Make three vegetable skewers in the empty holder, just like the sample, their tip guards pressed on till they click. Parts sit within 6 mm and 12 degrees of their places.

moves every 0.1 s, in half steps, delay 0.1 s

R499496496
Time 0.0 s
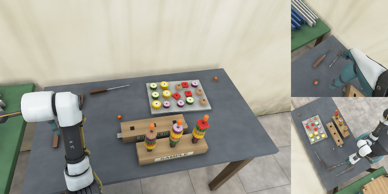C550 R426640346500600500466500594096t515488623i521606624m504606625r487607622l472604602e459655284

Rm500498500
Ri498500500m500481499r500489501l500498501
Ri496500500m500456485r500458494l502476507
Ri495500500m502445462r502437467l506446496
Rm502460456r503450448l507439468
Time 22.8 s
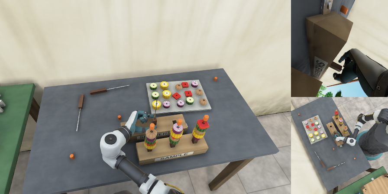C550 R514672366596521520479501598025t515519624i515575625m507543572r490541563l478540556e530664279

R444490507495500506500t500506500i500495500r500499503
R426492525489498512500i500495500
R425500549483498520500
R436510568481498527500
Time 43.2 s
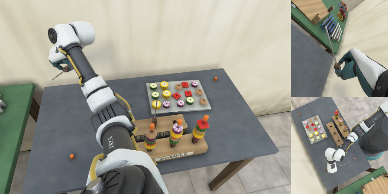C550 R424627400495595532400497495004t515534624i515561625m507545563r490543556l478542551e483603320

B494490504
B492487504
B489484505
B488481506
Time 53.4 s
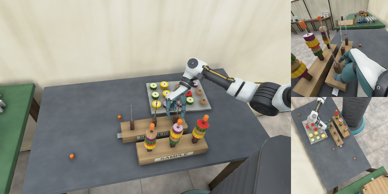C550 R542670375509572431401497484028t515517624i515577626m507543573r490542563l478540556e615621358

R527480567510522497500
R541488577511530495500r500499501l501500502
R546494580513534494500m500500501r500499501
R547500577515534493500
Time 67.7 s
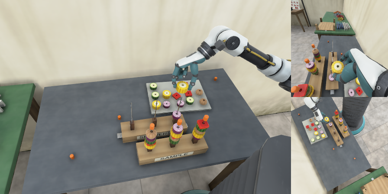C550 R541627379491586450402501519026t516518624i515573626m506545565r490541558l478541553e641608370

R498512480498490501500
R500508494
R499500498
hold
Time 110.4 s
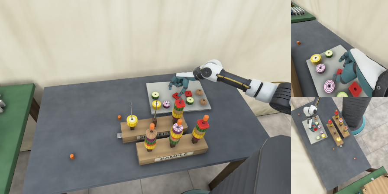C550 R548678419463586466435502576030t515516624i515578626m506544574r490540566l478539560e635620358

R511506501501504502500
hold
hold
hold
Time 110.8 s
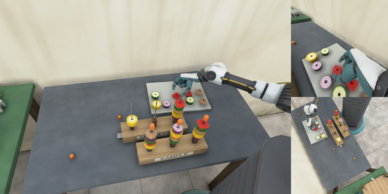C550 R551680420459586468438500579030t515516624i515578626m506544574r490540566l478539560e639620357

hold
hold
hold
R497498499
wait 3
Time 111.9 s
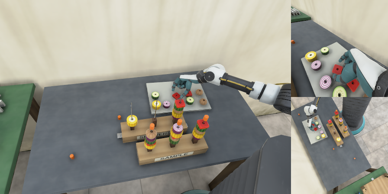C550 R551683420460586468438500579030t515516624i515578626m506544574r490540566l478539560e637621357

R499518498
R499512498t500505500i500494500
Rt500504500i500494500
Rt500504500i500494500
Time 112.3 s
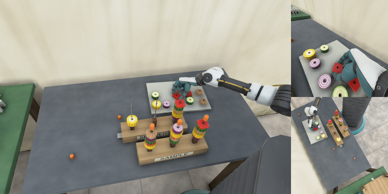C550 R551687420459586468438500579023t515520624i515572626m506543574r490540566l478539560e634621356

Rt500504500i500494500
Rt500502499i500497499
Rt500506499i501493498m500500499r500500498l501500499
R499490496t500510498i501489497m500500497r500500497l501500497
R496472493500498500500t500506499i501494499r500500497
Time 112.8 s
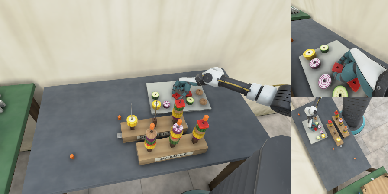C550 R551687420460586468438500579020t515521624i515569625m506543574r490540566l478539560e634621356

R485450486500492500500t500503500i500497500m500500497r500500497l501500497
R473430475500486500500m500500497r500500497
R461418462500480500500m500500497r500501498l500501498
R452414452500476500500
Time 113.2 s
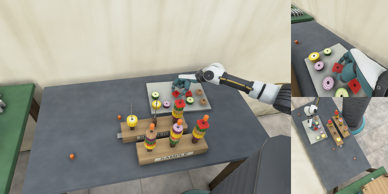C550 R548679417461586466434500576020t515521625i515569626m506544570r490540562l479539556e636620357

R446414448500472500500
R441418447500470500500t501507499i501494499r500501499
R438420444500468500500t501508499i501493499m500500499
R438426442498468501500r500501499l500501499
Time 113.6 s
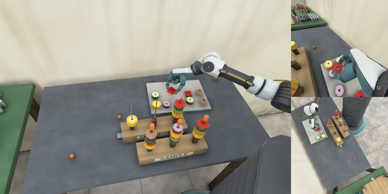C550 R538662407468586460422500562020t515522625i515568626m506543568r490541561l479540555e633620359

R437428438498466501500i500492498m500501498r500501498
R435430439500466500500l500501498
R432432436500464500500t500505499i500494499l500500499
R432436436500464500500i501495499m500500501r500500501
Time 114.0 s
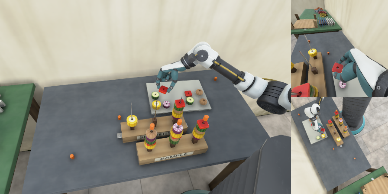C550 R525648395479586453409500542019t515522625i515568626m506544566r490542559l478541554e620620359

R428440432500464500500t500506499l501499501
R428444430500464500500
R428448430500464500500
R428452430500462500500
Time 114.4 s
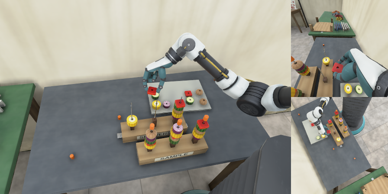C550 R511636382492586449401500517020t515522625i515568626m506544567r490542560l479540554e598618355

R430460430500464500500
R435470434500466500500
R450482447500472500500
R466494465500482500500
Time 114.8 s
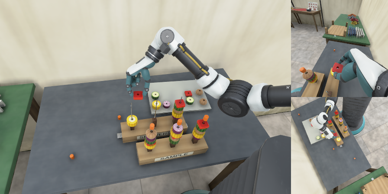C550 R497628368505586449400501491020t515522625i515568626m506544567r490542560l479540554e578610349

R483502480501490502500
hold
R499498496
hold
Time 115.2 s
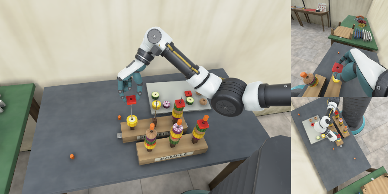C550 R492628363510586449402500482020t515522625i515568626m506544567r490542560l479540554e572606347

hold
R501496496
hold
hold
R501504497502498499500
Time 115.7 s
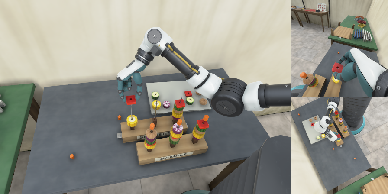C550 R491628363509586449402500482020t515522625i515568626m506544567r490542560l479540554e572606346

R501512497
R501516497
R501518497500498500500
R501520497
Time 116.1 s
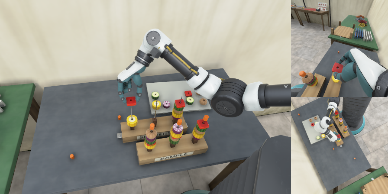C550 R492631363510586450402500481020t515522625i515568626m506544567r490542560l479540554e572607346

R501522497
R501534497
R501550496
R501570496
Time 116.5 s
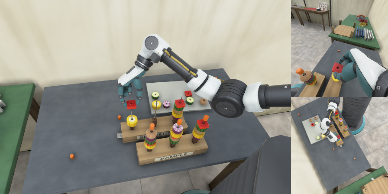C550 R492637363510586450402500480020t515522625i515568626m506544567r490542560l479540554e572607346

R503580495
R503574497
R501558497
R501536497
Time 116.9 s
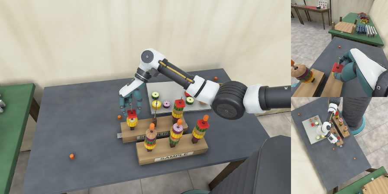C550 R492652363511586450402501480020t515522625i515568626m506544567r490542560l479540554e573608345

R501520496t500504499i500496499m500500501
R501510497t500502500i500499500m500500501
Rt500499500i500501500m500500499
R501498497t500497500i500503500m500500499
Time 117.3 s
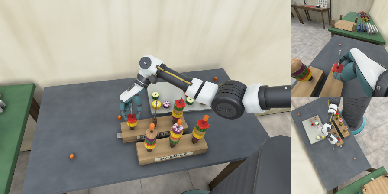C550 R492659363511586450402500480020t515522625i515569626m506544568r490542560l479540554e572608345

Rt500495500i500505500
Rt500485500i500517500m500499503r500500502l500500502
Rt500488500m500499505
Ri500510499m500500506
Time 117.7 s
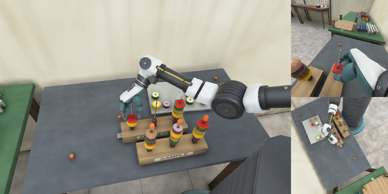C550 R492659363510586450402500480030t515515625i515577626m507544567r490542560l479540555e572608345

Rr499500502l500500502
hold
Rm500500501r500500502l500500502
Rl500500502
Rr500499501
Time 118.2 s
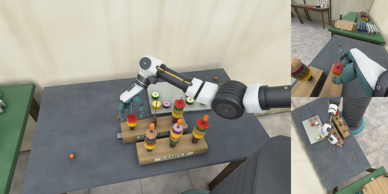C550 R492659363510586450402500480044t515507625i515587625m506544574r490542564l478540559e572608345

Rr500499501
Rl500499501
Rr500499501
R505488503500502500500
R509474514
R526466530500508500500t500503500i500494501l501500500
R550464545500516500500
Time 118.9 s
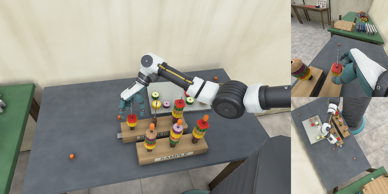C550 R493656365510586450402500481043t515507625i515586625m506544574r490540566l478539560e573608346

R576474556500524500500t500503500i500495500
R592484559500528500500t500503500
R600496559500528500500t500503500
R600504557498528501500i500497500
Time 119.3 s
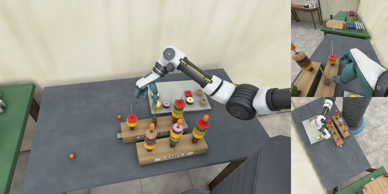C550 R508652377501586449400500499036t515511625i515580625m506544574r490540566l479539560e589617351

R597512556498528501500t501506499i501493499m500500498r500500498l500500498
R596520554498530501500t500501500i500501500m500500501r500500501l500501500
R598526553500530500500r500500501l500500501
R596528552500528500500l500500501
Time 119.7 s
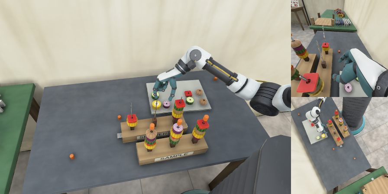C550 R528655389490586450402500520032t515514624i515578625m507544574r490540565l479539559e615621358

R595534550500528500500
R593540548500528500500
R590544547500526500500
R590550547499526498500
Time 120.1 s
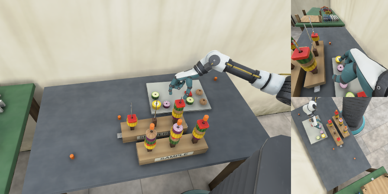C550 R548663400480586453408500539034t515513625i515581625m506544575r490540566l479539560e639616362

R583554543499524498500
R573554538500522500500
R557548528500518500500
R537538518500512500500
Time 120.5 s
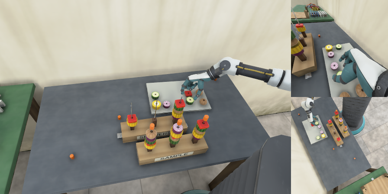C550 R564675409472586456415500553034t515513625i515581625m506544575r490540566l479539560e653609364

R517524507
R504510501
hold
hold
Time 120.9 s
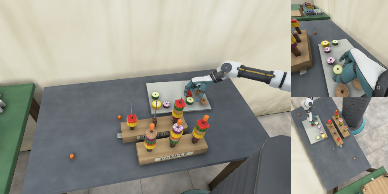C550 R568679410471586457417500556034t515513625i515581625m506544575r490540566l479539560e654609363

hold
hold
R497496499500502500500
R496498499
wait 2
R499496498
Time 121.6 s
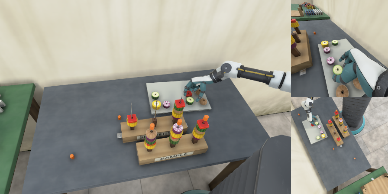C550 R567680411471586457418500557034t515513625i515581625m506544575r490540566l479539560e653610363

hold
R499498498
R499508498
R499518498
R497524499
R498522501t500506500i500495500
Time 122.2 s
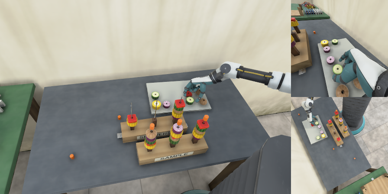C550 R567682411471586457418500557034t515513625i515581625m506544575r490540566l479539560e652611363

R497518499
R499512496502498499500i500495500
R499506498t500504500i500495500
R499500498t500504500i500495500
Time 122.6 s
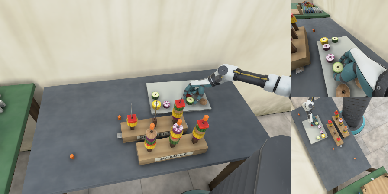C550 R567686411471586457418500557027t515518625i515576625m506544575r490540566l479539560e649614361

Rt500504500i500495500
Rt500502500i500498500
Rt500506499i501494499m500500498r500500499l500500499
R497488497t500510498i501490498m500500497r500500497l501500497
R494470494t500509498i501491498m500500497
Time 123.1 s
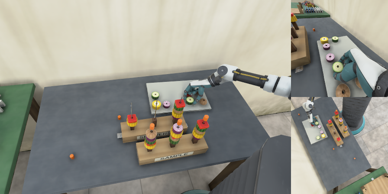C550 R567687411471586458417500556023t515520625i515573626m507544574r490540566l478539560e649614361

R481446487500496500500t501509498i501490498m500500497r500500497l501501497
R466428477500490500500i501491499m500500497r500500497l501500497
R450418467500484500500t501508499i501492499m500500497l500500498
R437414461500482500500m500500497r500500497l500500498
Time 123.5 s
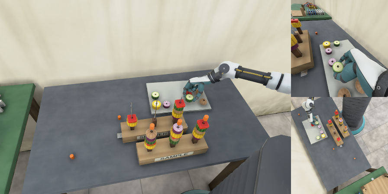C550 R564677408472586457416500554021t515521624i515572625m507544570r490540562l479540556e652611363

R427414456500480500500t501507499m500500497l500501498
R427422454500478500500m500500497r500501498
R424424452500476500500m500501498
R422426451498476501500r500501499l500501499
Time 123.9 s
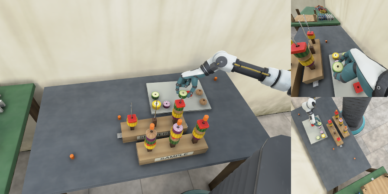C550 R550661400479586454409500541022t515521624i515572626m507544566r490540559l479540553e646612364

R419430448498476501500i501493499r499501499
R419434448500476500500
R418436446500476500500
R416438447500476500500
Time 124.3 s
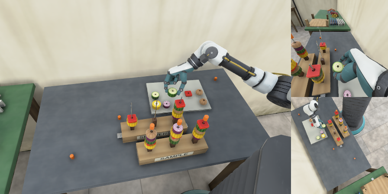C550 R534647390487586450403500525022t515521624i515572626m507545565r490541558l478541553e628618362

R413442443500476500500
R413444443500474500500
R412450441500474500500
R411454442502474499500
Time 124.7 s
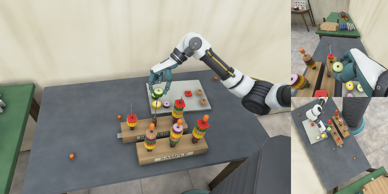C550 R517635379496586448400500508022t515521624i515572626m507545565r490541558l478541552e603619357

R412460440502474499500
R415468443500474500500
R433482452500480500500
R454494466501486502500
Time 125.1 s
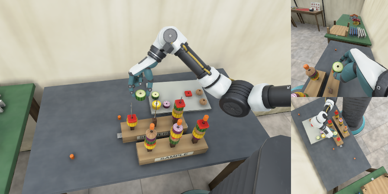C550 R499628368506586449401501489022t515521624i515572626m507545565r490541558l478541552e579611349

R475500481501492502500
R491500492
hold
hold
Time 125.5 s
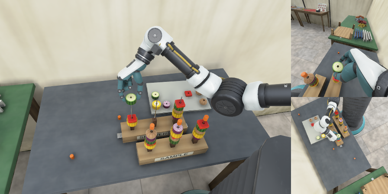C550 R492628363510586449402500482022t515521624i515572626m507545565r490541558l478541552e572606347

hold
hold
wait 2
R503496497
hold
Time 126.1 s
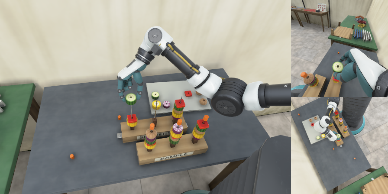C550 R492628363509586449402500482022t515521624i515572626m507545565r490541558l478541552e572606347

hold
hold
R501504497
R499512498
R499518498
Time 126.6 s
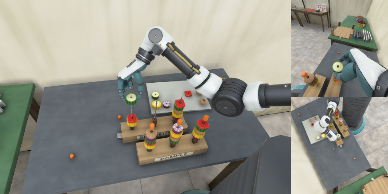C550 R492628363509586449402500482022t515521624i515572626m507545565r490541558l478541552e572607347

R501518497
R501518497
R501520496
R501528496
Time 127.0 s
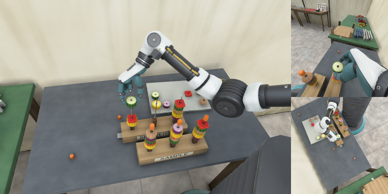C550 R492633364509586449402500482022t515521624i515572626m507545565r490541558l478541552e573607346

R503542495
R503562497
R501574497
R501570497
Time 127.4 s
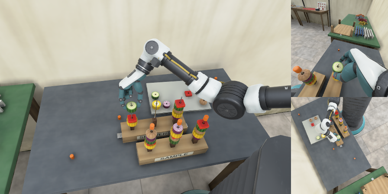C550 R492642363510586449402500482022t515521624i515572626m507545565r490541558l478541552e573609345

R501554496
R501534496
R501518497500500500500t501505499i500494499
R501508497t500502500i500498500
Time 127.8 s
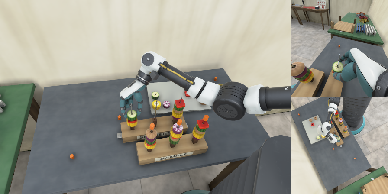C550 R492654363510585449402500482022t515521624i515572626m507545565r490541558l478541552e573609345

Rt500499500i500501500
Rt500497500i501503500
Rt500495500i500505500
R501498497t500488500i500512500m500499504r500499503l500498502
